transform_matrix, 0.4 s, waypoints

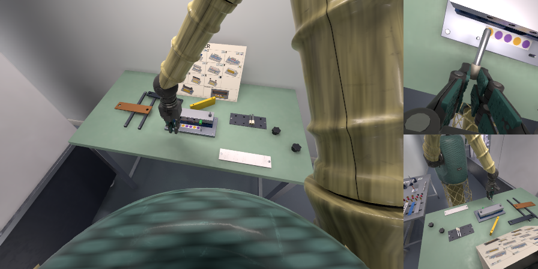R 604 97 102, -1 1 -100, -24 -97 -1, 13. Base. Head -3 54. Camera 124 -4 695, 59 -3 -81, -5 -100 0
matrix: 0.972 -0.236 -0.006 0.604 -0.236 -0.972 0.009 0.097 -0.008 -0.007 -1.000 0.102; gripper: 0.013
base: 0.000 0.000 0.000
head: -0.055 0.940

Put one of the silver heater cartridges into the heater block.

matrix: 0.972 -0.236 -0.002 0.613 -0.236 -0.972 0.011 0.094 -0.005 -0.010 -1.000 0.074; gripper: 0.009
